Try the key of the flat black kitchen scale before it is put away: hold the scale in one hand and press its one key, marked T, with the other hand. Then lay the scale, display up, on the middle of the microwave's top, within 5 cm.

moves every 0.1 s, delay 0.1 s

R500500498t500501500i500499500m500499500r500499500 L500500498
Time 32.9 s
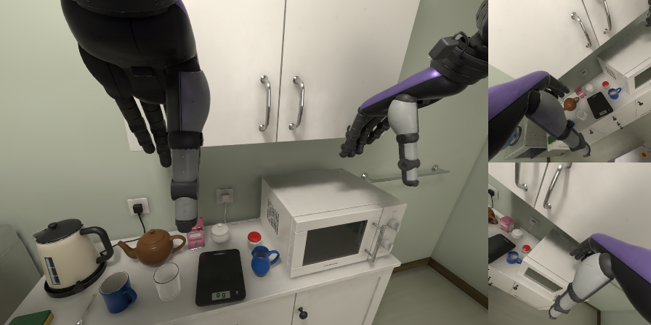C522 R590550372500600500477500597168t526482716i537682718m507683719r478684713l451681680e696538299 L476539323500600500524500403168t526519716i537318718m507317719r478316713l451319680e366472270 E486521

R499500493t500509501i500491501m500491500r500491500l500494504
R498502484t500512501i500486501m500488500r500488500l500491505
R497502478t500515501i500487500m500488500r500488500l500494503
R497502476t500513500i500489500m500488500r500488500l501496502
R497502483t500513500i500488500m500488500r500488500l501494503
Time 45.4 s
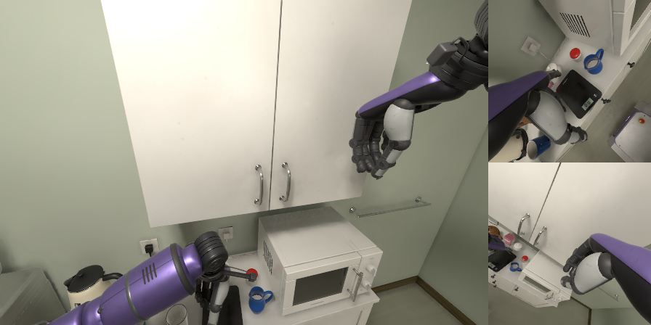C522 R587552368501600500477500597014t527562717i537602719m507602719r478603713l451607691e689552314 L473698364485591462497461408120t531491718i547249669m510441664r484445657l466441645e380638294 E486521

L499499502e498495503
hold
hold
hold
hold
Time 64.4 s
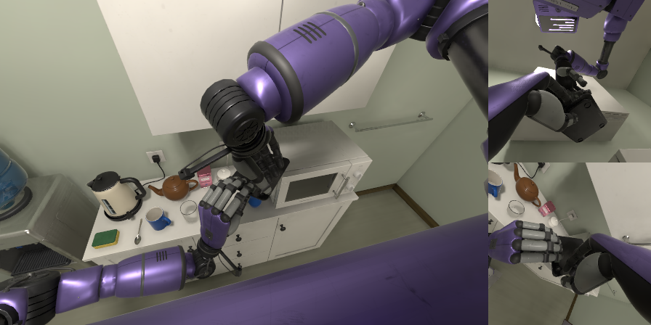C545 R517621344546588487481524595014t527562717i537602720m507602719r478603713l451607691e596507361 L504641355558472576517596522008t527437717i537402720m507404719r478406713l452405691e365648268 E486544

R499500498
R499500497
hold
hold
R501497498 L501498499
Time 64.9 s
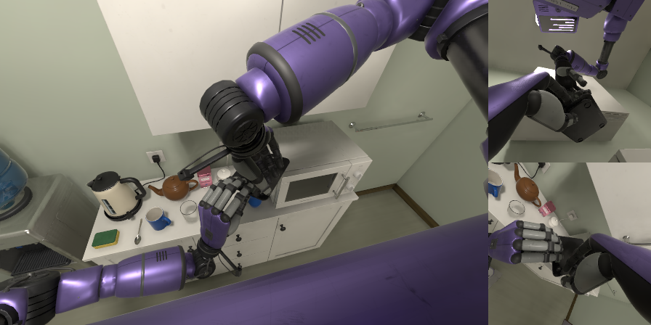C545 R517622344546588487481524595014t527562717i537602720m507602719r478603713l451607691e596507361 L504641355558472576517596522008t527437717i537402720m507404719r478406713l452405691e365648268 E486544

R503491499 L503498502
R506482500e514495497 L507497506500500500500
R513470501500500501500e526488492 L514496511499500501500
R519460502500500502500 L520494517498500502500
R526457503500499503500 L527493523497500504500
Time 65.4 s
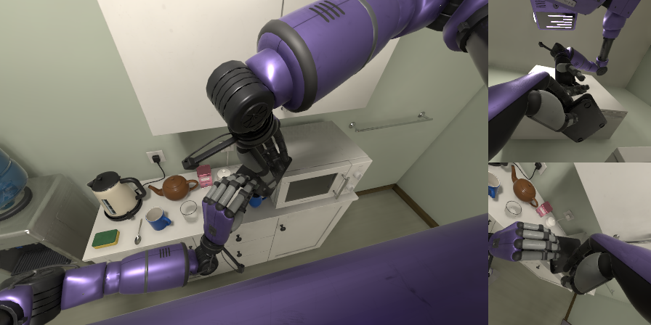C545 R520615345546588487481524595014t527562717i537602720m507602719r478603713l451607691e602503359 L507641358558474577516596521008t527437717i537402720m507404719r478406713l452405691e368647269 E486544

R530460504500498503500 L532492529497500505500
R529465505500498503500 L534492532496500505500t496469489r501506497l499500500
R525471504499498502500 L534491533495500505500
R517479502499499501500 L534491532495500505500
R510486500 L533491532496500505500
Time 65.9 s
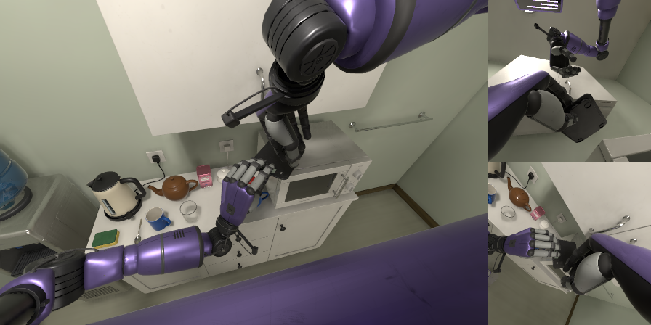C545 R534594348539592490475521594014t527562717i537602720m507602719r478603713l451607691e630498349 L525638377561486578507599513008t527437717i537402720m507404719r478407712l451405691e378645279 E486544

R504493499500500498500e502502501 L533490532496500505500
Re497503503 L533491532495499505500
L534491532495499506500
L534492532495500506500
R500499498500500500500 L534492532495500505500
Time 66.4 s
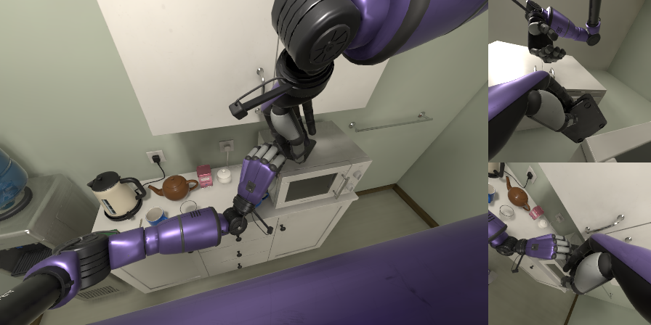C545 R536592349539591490475521594014t527562717i537602720m507602719r478603713l451607691e634497346 L543636394562497579499600505008t527437717i537402720m507405719r478407712l451405691e392640289 E486544

L534491532495499505500
L534490531495499506500
L534489531496499506500
L533489530496499505500
L531490529496499505500
